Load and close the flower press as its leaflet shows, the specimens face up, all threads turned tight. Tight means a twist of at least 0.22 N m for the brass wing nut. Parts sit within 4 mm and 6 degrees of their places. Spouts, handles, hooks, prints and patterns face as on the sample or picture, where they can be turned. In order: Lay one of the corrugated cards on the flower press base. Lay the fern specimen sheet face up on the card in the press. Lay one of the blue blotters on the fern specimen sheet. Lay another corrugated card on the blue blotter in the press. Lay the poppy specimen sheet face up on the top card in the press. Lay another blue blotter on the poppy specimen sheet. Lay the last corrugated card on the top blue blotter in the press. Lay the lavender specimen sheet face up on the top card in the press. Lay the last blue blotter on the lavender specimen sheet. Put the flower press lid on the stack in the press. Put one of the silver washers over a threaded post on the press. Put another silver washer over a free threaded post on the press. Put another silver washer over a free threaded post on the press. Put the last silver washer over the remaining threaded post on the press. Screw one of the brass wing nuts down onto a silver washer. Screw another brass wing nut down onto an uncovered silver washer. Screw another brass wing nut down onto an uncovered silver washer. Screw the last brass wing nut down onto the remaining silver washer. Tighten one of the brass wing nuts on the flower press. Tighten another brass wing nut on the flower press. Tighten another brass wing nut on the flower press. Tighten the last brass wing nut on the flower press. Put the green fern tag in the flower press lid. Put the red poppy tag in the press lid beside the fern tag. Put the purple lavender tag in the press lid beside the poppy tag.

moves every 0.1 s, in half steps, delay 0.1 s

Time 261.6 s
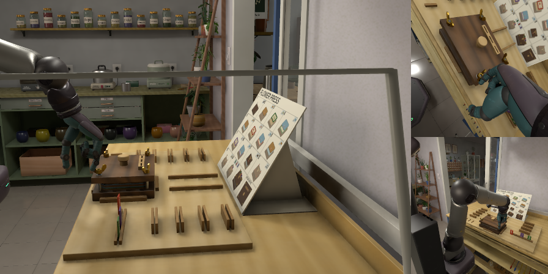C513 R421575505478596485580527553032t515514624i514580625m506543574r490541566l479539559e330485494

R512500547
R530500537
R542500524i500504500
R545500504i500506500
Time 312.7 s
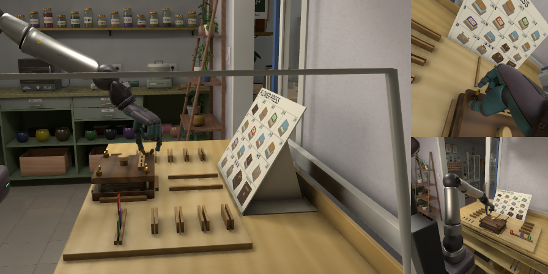C513 R458577559500600500599500488021t517523626i514574627m507543574r490540566l479539559e352485547

R499500496500482500500t497500499i501491498
R497502494500464500500t497501499
R497502491499444501500t497502499i501496499
R497500489500428500500t498510498i502491498m500500499r500500499
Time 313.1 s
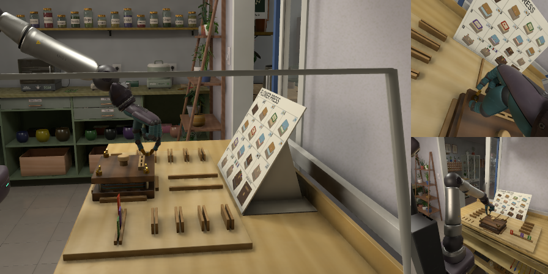C513 R458578560500600500600500504015t519524625i515566625m507543574r490540566l479539559e354484542

R499494487500420500500t498523493i503480493m500500497r500500497l500500498
R500486486501416499500t498534486i505470486m500500497
R503478489500428497500t497531487i505476488m500500497r500500497l501500497
R504472490502448496500t490488504i497517506m500500502r500500502l500500502
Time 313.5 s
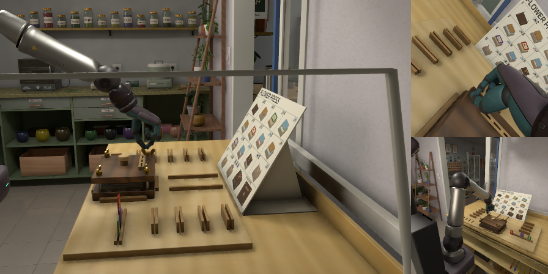C513 R458577558499600499589501546000t524541620i518548619m507543571r490540563l479540557e358484529

R500478500503474497500t491487504r500500502l500500502
R499486501501496499500
R499492501501506499500t498495501m499500501r500500501l500500501
R499496499
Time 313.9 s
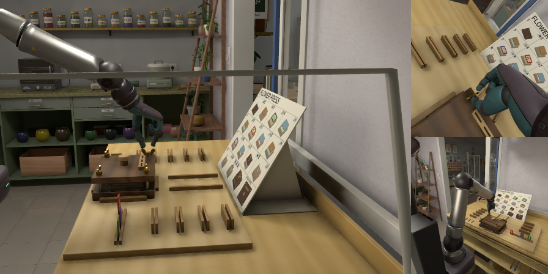C513 R458574558500600499584500554009t515529624i515564625m507543574r490540565l479539559e358484527

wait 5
R497500497
hold
hold
hold
R499500499t500503500i500498500
R497504500500502500500t501512497i501490497m500500498r500500499l500500499
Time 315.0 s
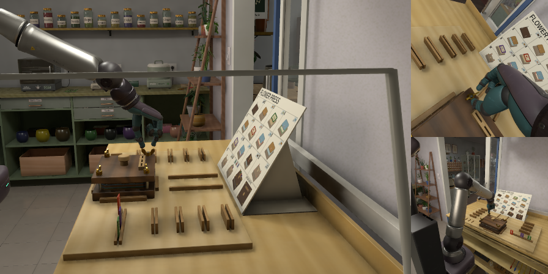C513 R458574558501600500585500553010t515529624i515564625m506544574r491540566l478539559e358483527

R497510500t500505499i500497499m501500500r499500500l501500500
R497512500500502503500t500498501i500502501m500500501
R497514500500504503500i499505502r500500501l500500501
R497514500
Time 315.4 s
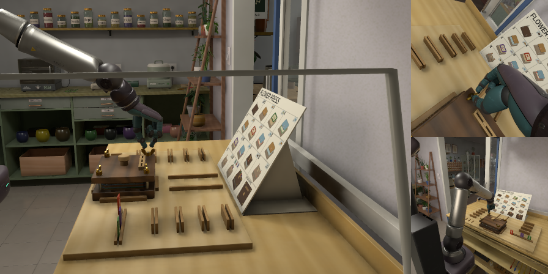C513 R458576558500600500585500552004t515533624i516561625m506543574r490540566l479539559e359484527

R497514500500506500500t500499500
R499510499500522500500
R499506499500546500500
R497502500500562500500
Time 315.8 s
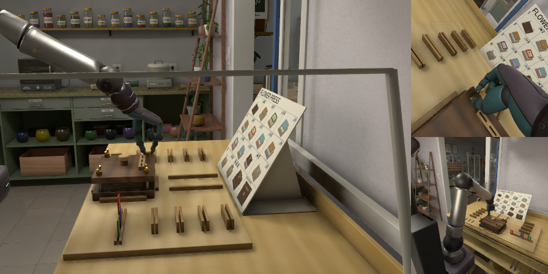C513 R458578558499600500589501545007t515531624i515563625m506543574r490540566l478539560e359484530

R497498500501572499500
R499498499500568497500
R500496497500562497500t504501500
R500496497499556499500t507501500
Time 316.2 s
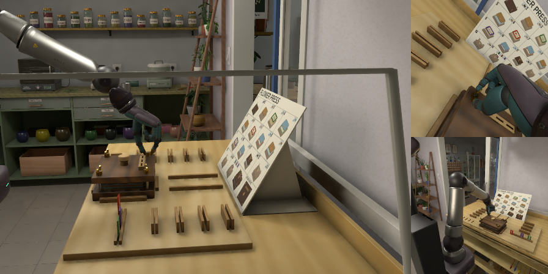C513 R458578559499600500600501510008t509530624i516563626m506543574r490540566l478539560e355484540

R499498496499554499500t510502500
R499498496500554500500t512502500e490516570
R497498494500552500500t514502500
R499498496500544500500t516503500i498499499
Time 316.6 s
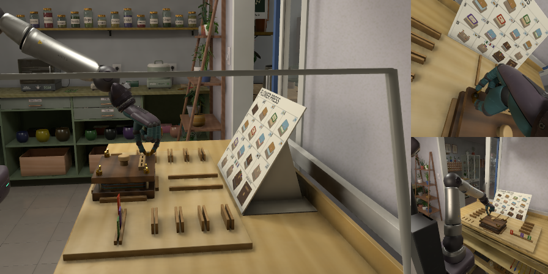C513 R458578559499600500598501481008t507530624i517563626m506543574r490540566l478539560e353486550

R499496496499534499500t517503500
R499496496499526499500t517503500i497499499
R497496497500522500500t515503500
R499496499500520500500t506508498i500494498m500500499r500500499l501500499
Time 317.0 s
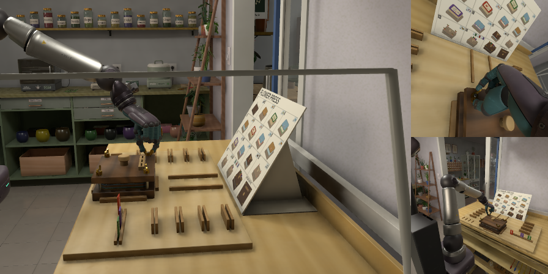C513 R458578558500600500593500463009t511529624i516563625m506543574r490540566l478539560e352488556

R497496497500520500500t505515496i501487496m500500497r500500497l501500497
R497496497500520500500t507521494i503480493
R497496497500520500500t508522493i503479492m500500497r500500497l501500497
R497496497500518500500t508517495i501482493m500500497r500500497l500500498
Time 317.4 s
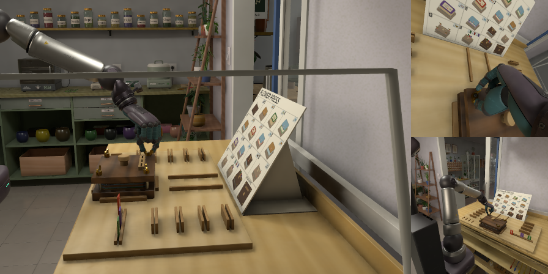C513 R458578558500600500589500454000t509537622i518560625m506544572r490540563l479539557e352489559

R496496498500518500500t506506499i500489496m500500497r500500497l500500498
R496496498500518500500t505488504i498504501m500500502r500500502l500500502
R496498496500518500500t505486504i498504501m500500502
R496498496500516500500t505484504m500500502
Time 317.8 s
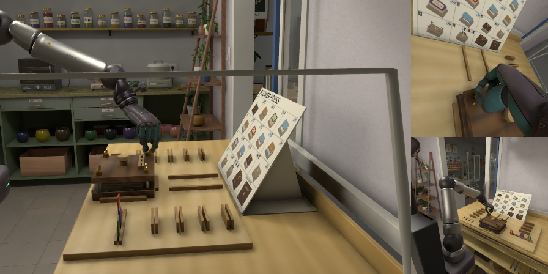C513 R458578558500600500584501446000t514541622i517560625m506543571r491540563l479539557e353491562

Rt503483504i497504501m500500502r500500502l500500502
Rt504481504i497505500
Rt504480504m500500502r500500502
Rt504478504i497506501
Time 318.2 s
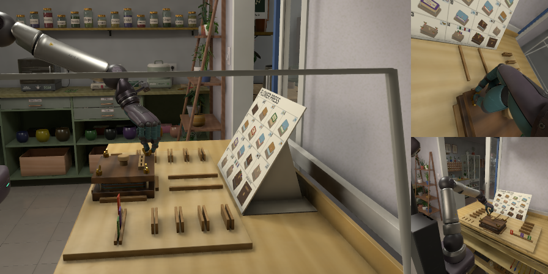C513 R459578558500600501581501441000t514539622i516560625m506543573r491540565l479539559e353491563

R497498497500500500500t504477504i497506501m500500501
Rt505475504i497507501
Rt505475504i497508501
Rt504475503i497508501
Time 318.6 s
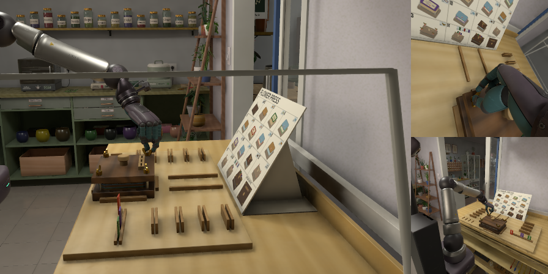C513 R460578558500600501581500441004t517534624i515564626m506544574r490540566l479539559e353491563

Rt502477502
R491504508500490500500t499475501i500500499
R490504510500476500500t498475501i501498499
R487502510501448501500t497475501
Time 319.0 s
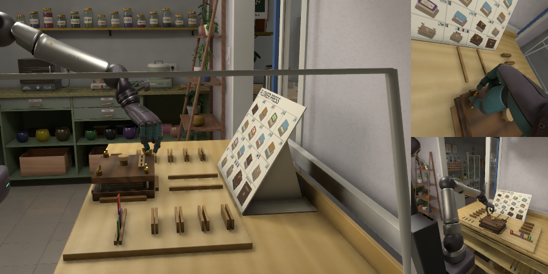C513 R460578557501600500583500444007t519532624i515566625m506544574r490540566l479539559e353491562

R484502510500418503500t496473502i500499500
R480496508500400503500t495472502
R480486505500398500500t493470502
R480480502499418499500t491469502
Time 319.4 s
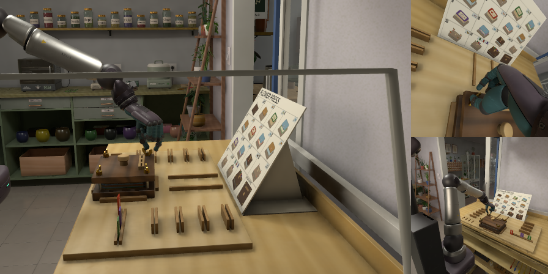C513 R459577559499600501599501489005t521534623i515565625m506544574r490540566l479539559e353485546

R484484498t490468502
R490490498t491478501
R500492500t500513500
Rt503522500
